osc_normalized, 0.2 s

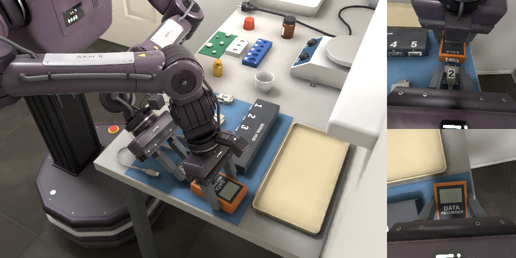R 637 -215 779, 34 -3 -94, -11 -99 0, 60. L 541 -204 785, 80 -9 -59, -11 -99 0, 30. Camera 811 -613 1404, -36 60 -71, 87 48 -3

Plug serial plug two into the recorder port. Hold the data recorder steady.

[-0.001, -0.003, 0.000, 0.000, 0.000, 0.000, 0.09, 0.000, 0.000, 0.000, 0.000, 0.000, 0.000, 1.00]
